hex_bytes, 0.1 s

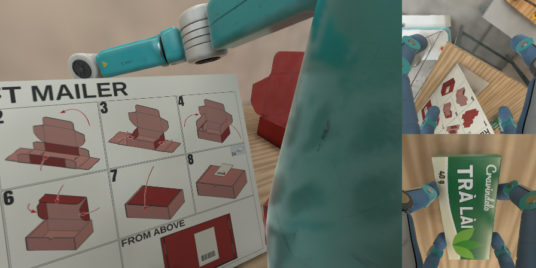R -277 234 410, -1 100 0, -33 0 -94, 76, tips 0 -46 123, 42 0 123, 0 43 123, -44 0 123. L -403 -60 -112, -1 100 2, -98 0 -21, 113, tips 0 63 123, 63 0 123, 0 -63 123, -64 0 123. Base. Head -57 27. Camera 1068, 0 45 89, 100 0 0

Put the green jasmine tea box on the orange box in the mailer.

87B7DD7CF80080080083A8008008008008008008008008008008008008008008008008008001A7800800800800800800800800800800800800800800800800800
